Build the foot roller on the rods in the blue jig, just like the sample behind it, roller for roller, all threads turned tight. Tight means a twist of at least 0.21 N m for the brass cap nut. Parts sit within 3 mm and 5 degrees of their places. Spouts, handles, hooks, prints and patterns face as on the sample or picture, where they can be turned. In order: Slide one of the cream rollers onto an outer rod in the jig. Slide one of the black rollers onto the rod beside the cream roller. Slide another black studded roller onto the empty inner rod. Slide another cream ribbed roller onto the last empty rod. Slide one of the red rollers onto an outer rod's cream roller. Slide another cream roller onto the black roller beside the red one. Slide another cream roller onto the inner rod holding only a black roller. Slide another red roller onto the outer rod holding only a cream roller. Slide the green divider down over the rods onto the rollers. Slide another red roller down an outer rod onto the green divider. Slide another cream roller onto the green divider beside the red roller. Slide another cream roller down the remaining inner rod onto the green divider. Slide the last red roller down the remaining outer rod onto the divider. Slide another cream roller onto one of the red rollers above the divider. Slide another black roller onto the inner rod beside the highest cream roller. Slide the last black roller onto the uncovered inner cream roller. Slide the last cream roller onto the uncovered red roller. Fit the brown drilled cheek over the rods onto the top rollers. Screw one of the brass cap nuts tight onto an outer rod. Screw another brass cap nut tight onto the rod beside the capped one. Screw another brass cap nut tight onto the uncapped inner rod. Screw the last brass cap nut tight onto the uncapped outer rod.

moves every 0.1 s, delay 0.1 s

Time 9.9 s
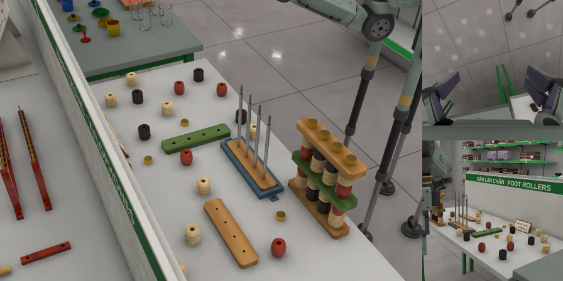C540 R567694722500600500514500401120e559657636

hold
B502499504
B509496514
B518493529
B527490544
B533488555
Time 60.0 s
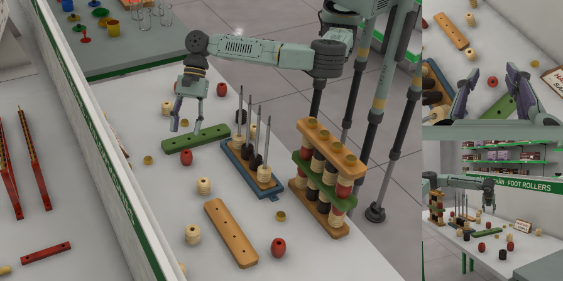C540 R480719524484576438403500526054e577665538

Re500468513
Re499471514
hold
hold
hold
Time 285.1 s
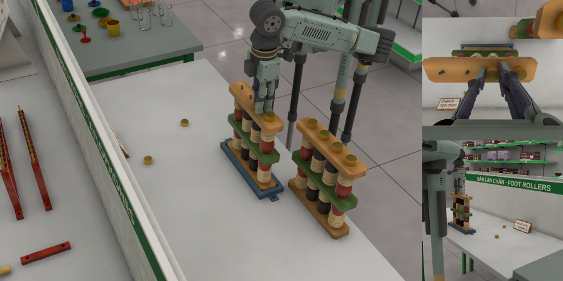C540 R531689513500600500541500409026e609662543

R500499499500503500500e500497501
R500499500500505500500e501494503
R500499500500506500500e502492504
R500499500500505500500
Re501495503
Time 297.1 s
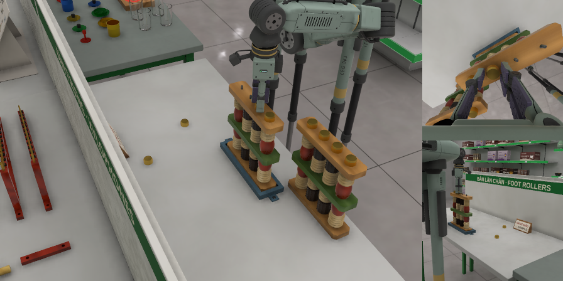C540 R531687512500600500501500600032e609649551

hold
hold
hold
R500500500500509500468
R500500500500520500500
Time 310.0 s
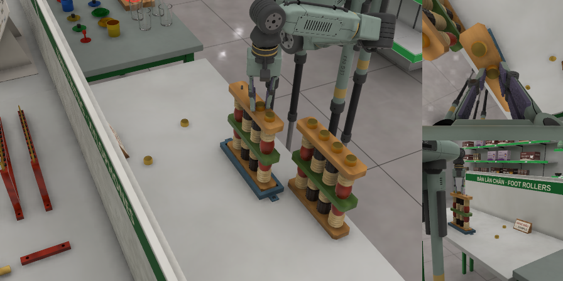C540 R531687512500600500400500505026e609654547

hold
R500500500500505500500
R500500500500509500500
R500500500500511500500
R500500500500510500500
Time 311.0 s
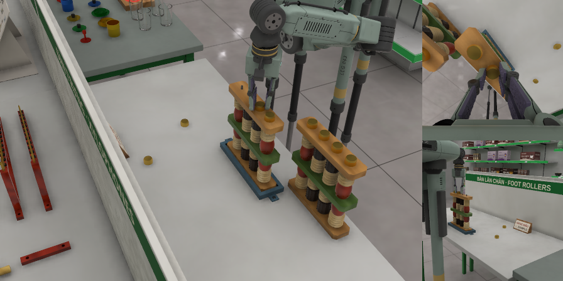C540 R531687512500600500403500525026e609656546

hold
hold
R500500500500501500510
R500500500500501500507
hold
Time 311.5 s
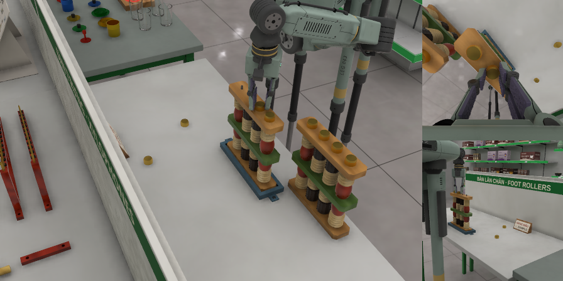C540 R531687512500600500404500526028e609656546

hold
R500499500
R500493500
R500486500
R499484501500497500500
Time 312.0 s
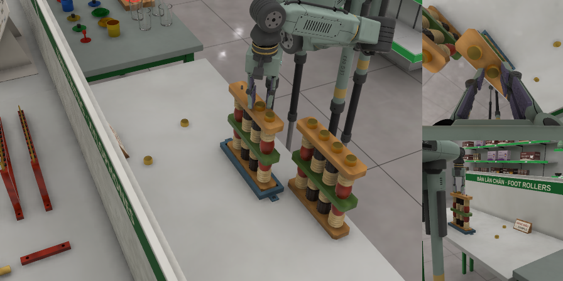C540 R531685512500600500404500527033e609656546

R497486500500493500500
R494491500500484500500e494487504
R490496501500474500500e493484506
R486498502500464500500e490484505
R482498502500457500503e486493499
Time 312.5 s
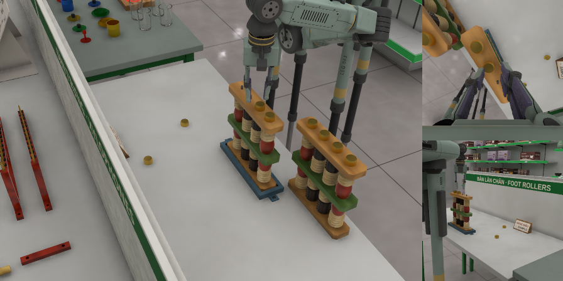C540 R528680513500600500400500497033e606650548

R481498501500454500503e484501493
R480500501500452500500e484501493
R480503502500452500500e484501493
R477506504500452500500e484501494
R474512504500452500500e482507490
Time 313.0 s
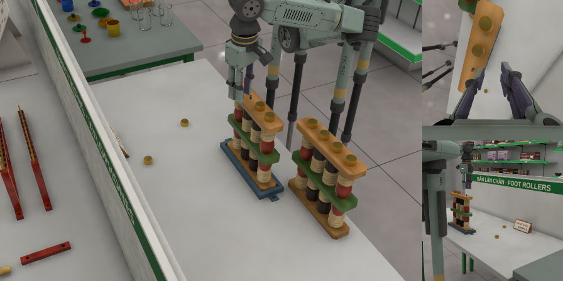C540 R517680514500600500437500422034e597649545

R472516504500453500500e481506491
R470521504500451500500e480511489
R469523505499452500500e479507492
R468526506500452500500e478510491
R467527506500452500503e477511491
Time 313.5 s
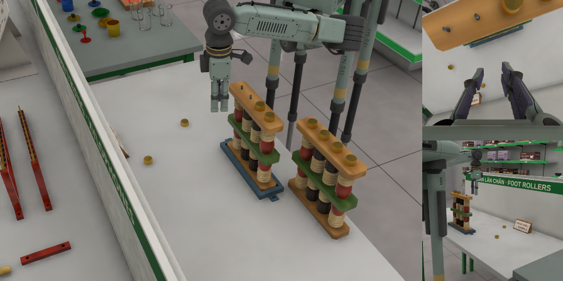C540 R500692517501600500529500404036e584653540

R466529505500452501500e476511492
R465531506499451501503e474516491
R465531506499452500500e473514493
R464533507500452500500e471508496
R464534507500452501500e471512496
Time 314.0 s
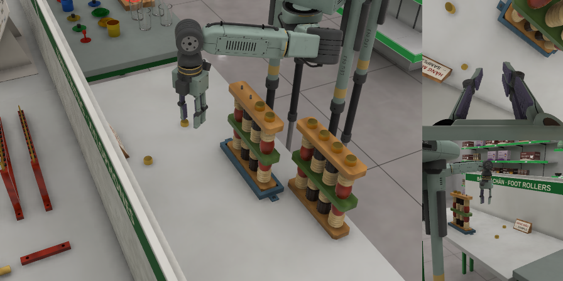C540 R481708520501600500592500461040e569659536

R463535507500452501500e469520495
R463535506500452500500
R463536507500452500503
R464536507499454500500e468510504
R467533506499458501500
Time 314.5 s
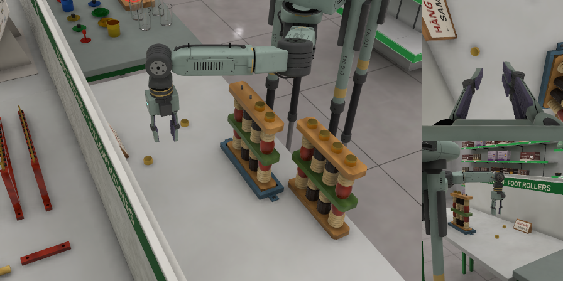C540 R463726523501600501593499538042e554667535

R471528505499464501500
R478522503500472501500
R485514502500481501500
R491509501500488501500
R496503501499494500500
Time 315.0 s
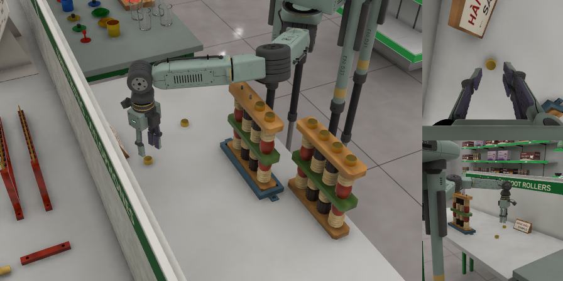C540 R451738525500600501560500580043e541673537

hold
R500500500
hold
hold
hold
Re500496501
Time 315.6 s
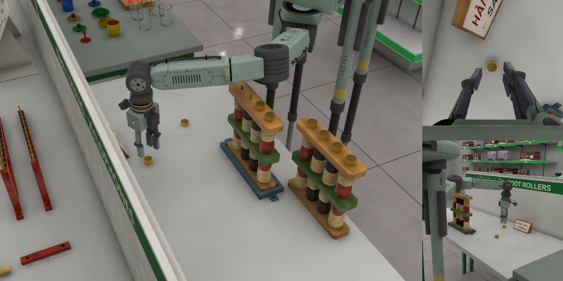C540 R450739525500600500558500582043e540673537

Re499490503
Re498483506
Re498484506
hold
hold
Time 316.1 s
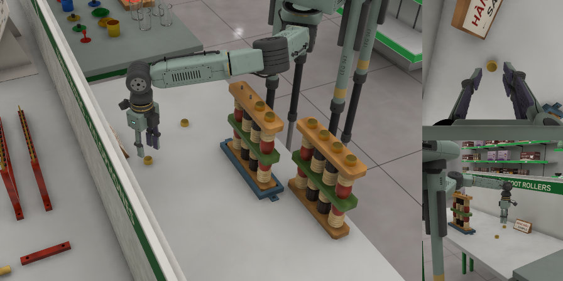C540 R450739525500600500558500582043e539668539

hold
R500505499
R500512498
R499519498501500501500
R499522499
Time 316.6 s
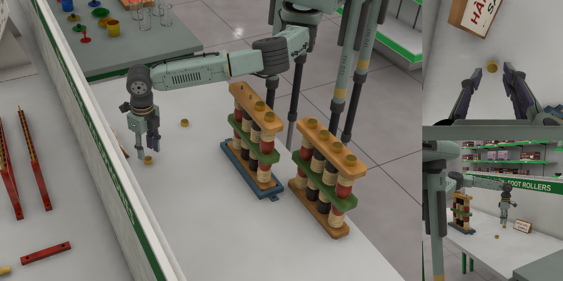C540 R450742525500600500558500582043e539669539

R500518499e498506499
R500511499
R500504500
hold
R500500500
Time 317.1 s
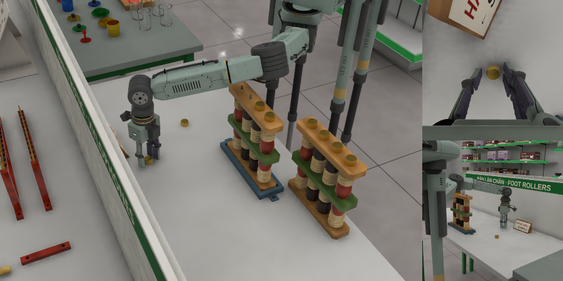C540 R450749525499600501558500582043e538672538

R500500500500500500460
R500500500500500500460
R500500500500500500460
R500500500500500500462
hold
hold
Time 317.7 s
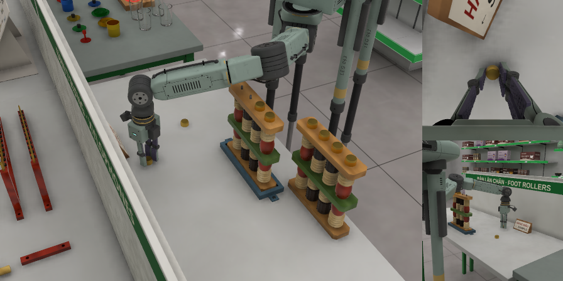C540 R450749525499600501558500582027e538672538

hold
hold
R500499500
R501492500
R502483500
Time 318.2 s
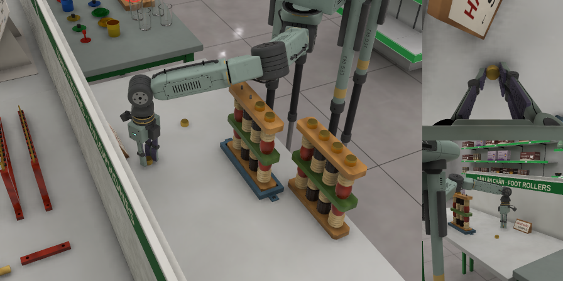C540 R450748525499600501558500582026e539672538

R510471500
R519463499500499499500
R528458499500498499500e530483496
R535457499500497500500e537489493
R538458499501497500500e539493493
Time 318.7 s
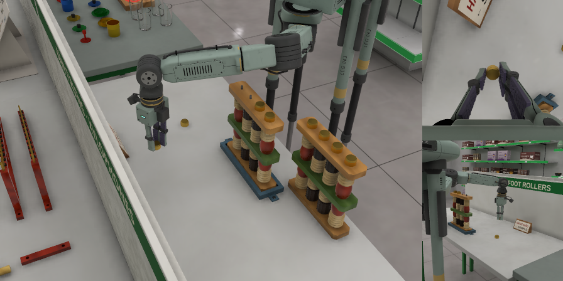C540 R459731524499600500556501583026e547665538

R538459499501497499500e536498494
R538458498501497499500e534494497
R538458498500497499500e533486502
R539458499500497499500e533480507
R540459499501497499500e534480509
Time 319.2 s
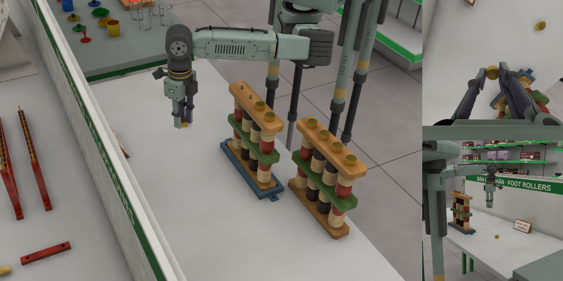C540 R479708524499600500552501586026e567660536

R541462499501496499500e534482510
R542464499501495499500e535483512
R545466499500493500500
R547469500500492500500
R547476500501491499500
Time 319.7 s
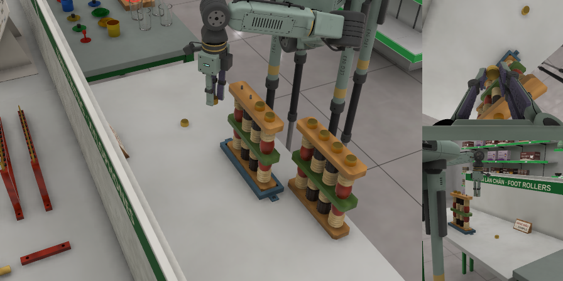C540 R505688523499600500542501591026e591649543

R547483500501489499500
R542492500501489499500e534495516
R534498500501491499500
R522501500501493500500
R513503500500495500500
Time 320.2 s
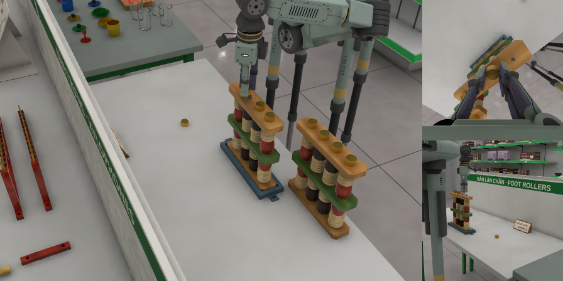C540 R523683523500600501527500596026e605647550

R506502500
hold
hold
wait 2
R500500500500496500500
R501501501500490500500
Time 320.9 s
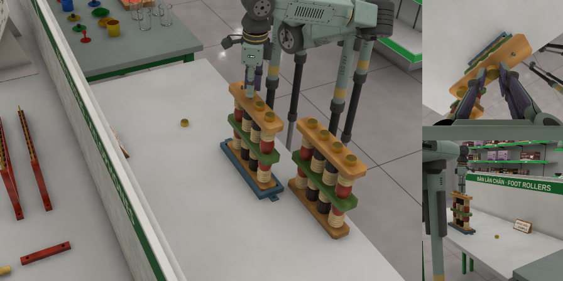C540 R525684523500600500524500597026e608648551

R501502502500485500500
R500503501500484500500
R500504500500487500500e500503498
R500505500e500510493
R500505500e501510493
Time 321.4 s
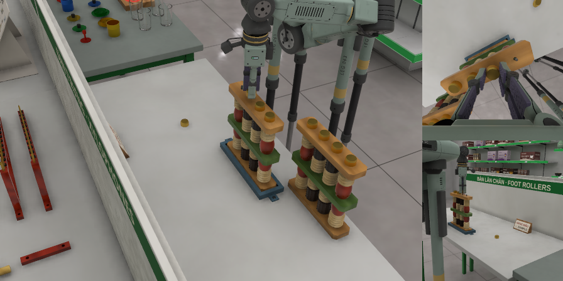C540 R526685524500600500501500600026e609646552

R500506500
R500508500
R500507499
R500500500500500500500
R500499499
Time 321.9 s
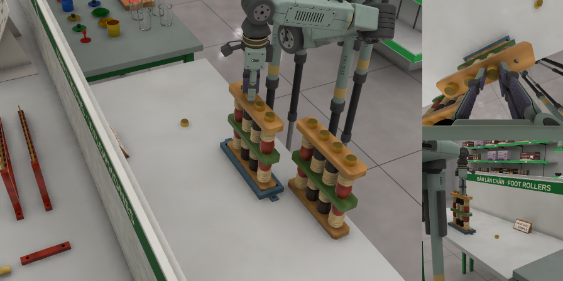C540 R526687524499600500500500600026e609649550

hold
hold
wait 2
R501499498500509499500
R501499498500520499500
R501499498500536500500
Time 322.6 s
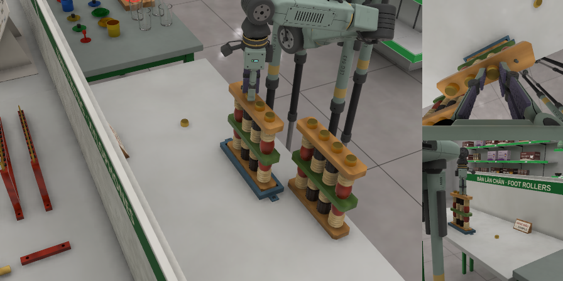C540 R525687524499600501505499600026e609650550

R501499498500549500500e497520487
R501499498499555500500
R501499498499556500500e497513492
R501499498499556500500e498507496
R501499498499557500500e501499501
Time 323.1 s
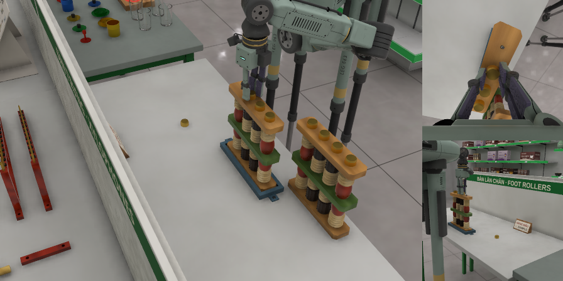C540 R525687524500600501578500563026e607659544

R501499498499557501500e501500500
R501499498500556501500e501499501
R501499498500557501500e501499501
R501499498499556501500e501501500
R501499498499557501500e501499501
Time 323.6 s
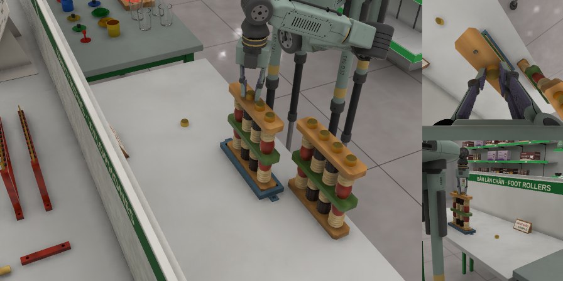C540 R525687524500600501594500466026e607659544

R501499498499556500500e500500500
R501499498500556500500e500500500
R501499498500557501500e501499501
R501499498500558501500e501501500
R501499498499557500500e501499501
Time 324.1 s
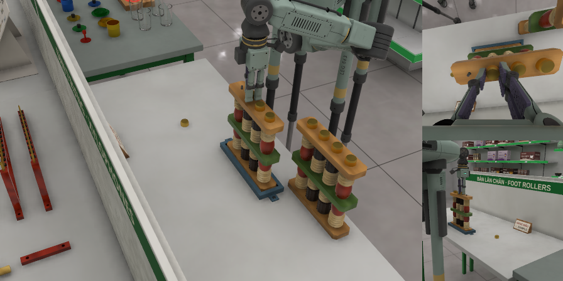C540 R525687524500600501519501402026e607659544

R501499498499557500500e500500500
R501499498500557500500e501499501
R501499498500556500500e501498501
R501499499499556501500e500500500
R501499499499557501500e501499501
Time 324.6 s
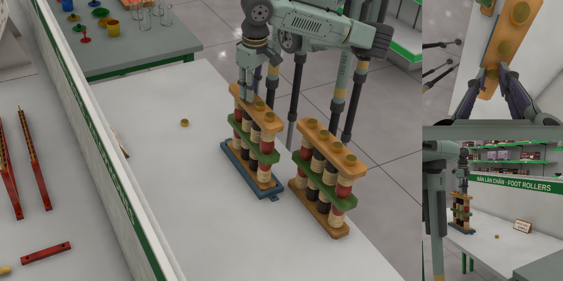C540 R525687524500600501425501434026e607659544

R501499498500556500500e500500500
R501499498500556500500e500499500
R501499498499556501500e501499501
R501499499499556501500e501502500
R501499499500556501500e498510495
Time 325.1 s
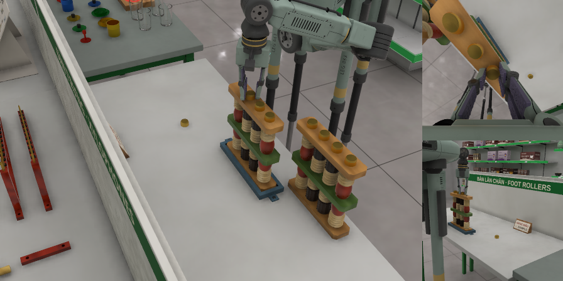C540 R525687524500600501405500530026e607659543

R501499498500551500500e499505497
R501499498500539500510e501500500
R501499499500516500506
R501499499500490500500
R500499500500467500500e505485510
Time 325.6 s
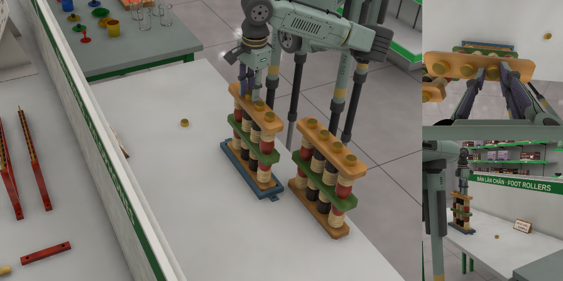C540 R526687524500600501447500584032e607660543

R500500500500452500500
R500500500500446500500e505476516
R500500500500444500500e503483511
R501499500500443500500
R500500500500443500500e501498501
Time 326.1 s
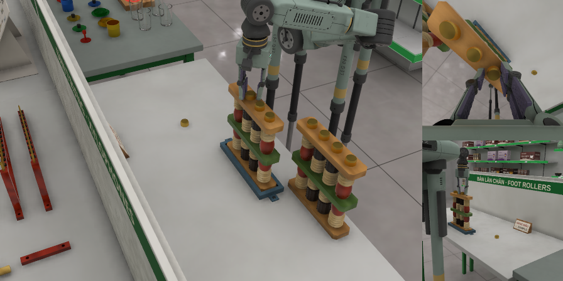C540 R526687524500600500401500511032e609651549

R500500500500444500500e499504497
R500500500500445500500e500501499
R500500500500445499500e500500500
R500500500500443499500e500498501
R500500500500444500500e500499501
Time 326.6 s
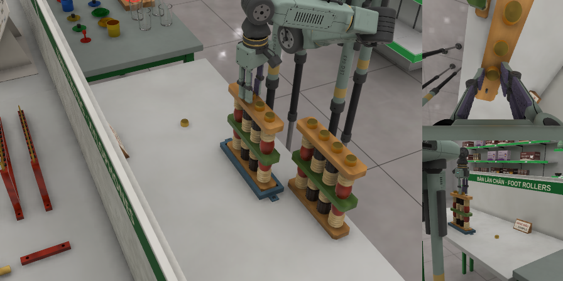C540 R526687524500600500440500420032e609651549

R500499500500445500500e500502499
R500500500500444500500e500501500
R500500500500444500500e500499500
R500500500500444500500e500500500
R500500500500443500500e500500500
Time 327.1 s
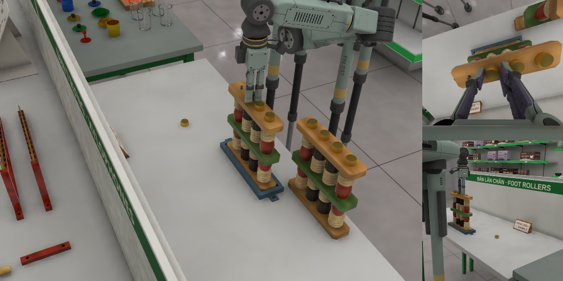C540 R526687524500600500527500404032e609651549

R500500500500443500500e500501500
R500500500500444500500e500501499
R500500499500444500500e500501499
R500500499501445500500e500501499
R500500500500444500500e500501499
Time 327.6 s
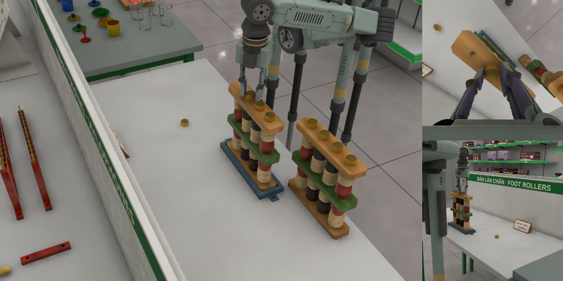C540 R526687524500600500596500474032e609651549

R500500501500444500500e500497502
R500500500500444500500e500499501
R500500500500443500500e500503498
R500500500500444500500e500500500
R500500500500444500500
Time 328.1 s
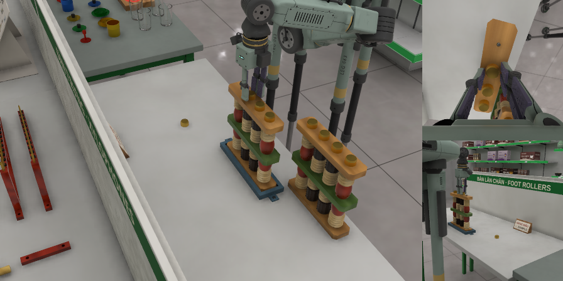C540 R526687524500600500573500569032e609651549

R500500500500451500500e501487509
R500500500500459500500e500495503
R500500500501477500500
R500500500500492500500
hold
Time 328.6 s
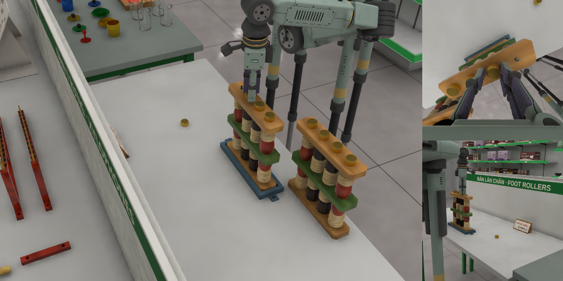C540 R526687524500600500503500600032e609648551

hold
R500500500500509500468
R500500500500521500500
R500500500500536500500
R500500499500548500500
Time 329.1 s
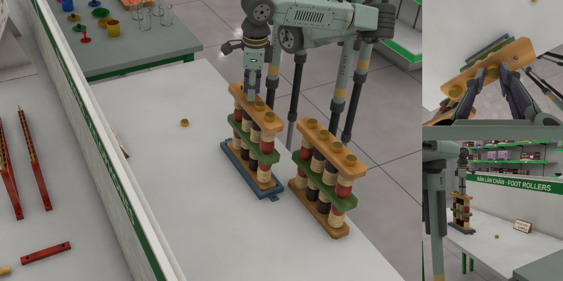C540 R526687524500600500516500599027e609650550

R500500499500554500500e495524485
R501500499500556500500e496519489
R501500499500555500500e498508495
R501500499500557500500e500500500
R501500499500557500500e500500500
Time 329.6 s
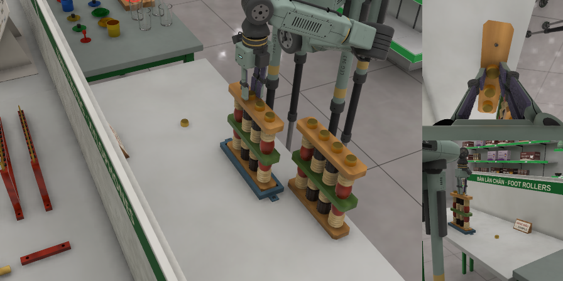C540 R525687524500600500590500544026e607660543

R501500499500556500500e501498501
R501500499500556500500e501500500
R502500499500556500500e501500501
R502500499500557500500e502499502
R501500499500556500500e501501500
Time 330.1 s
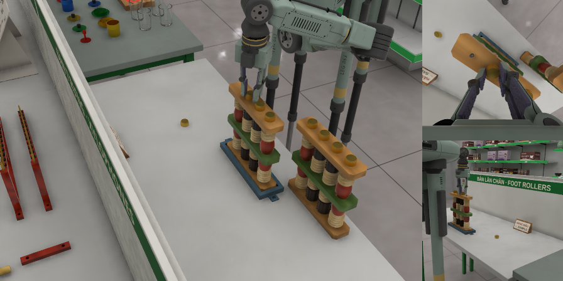C540 R525687524500600501584500446026e607660543

R501501498500556501500e502499501
R501501498500555501500e502500501
R502500498500556500500e502500501
R502500498499556500500e501499501
R502501498499557500500e501501500
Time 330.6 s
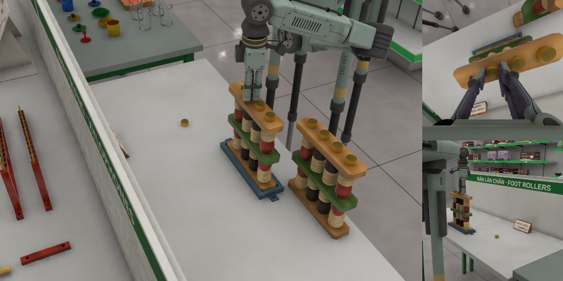C540 R525687524500600501486501401026e607660543

R502501498499555500500e501498501
R501501497499555500500e501499501
R501501497499555500500e501499501
R501501497499556500500e501498502
R502501497499555500500e501500500
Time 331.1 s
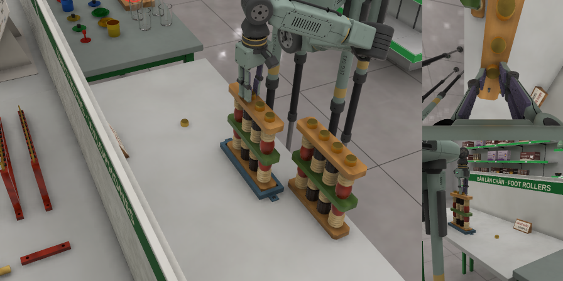C540 R525687524500600501412500452026e607660543

R502500497499556501500e502499501
R501501498499555501500e501503499
R501501498499556500500e501501500
R501500498500554500500e499506497
R501500498500548500500e497511494
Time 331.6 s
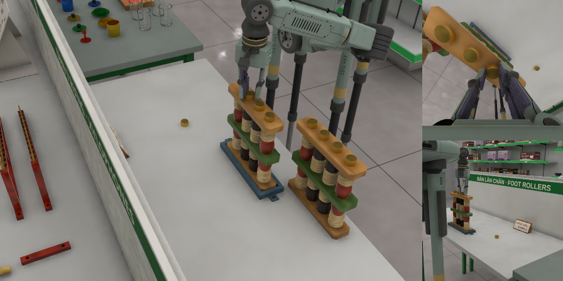C540 R525687524500600500413500550026e607660543

R501500498499539500510e498507496
R501500498500515500506e502497502
R501500498500489500500
R500500500500466500500e505485509
R500500500499451500500e506479513
